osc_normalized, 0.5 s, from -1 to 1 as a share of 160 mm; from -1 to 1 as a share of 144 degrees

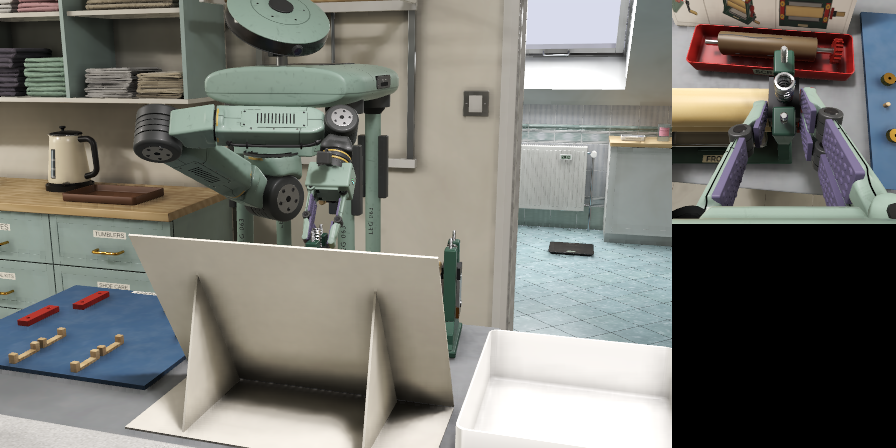R 576 253 1036, 67 7 -74, 10 -99 0, 31. Base. Camera 1814 730 1358, -92 -33 -22, -34 94 -1

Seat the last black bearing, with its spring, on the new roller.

[0.001, 0.003, -0.076, 0.000, 0.000, 0.000, 1.00, 0.000, 0.000, 0.000]
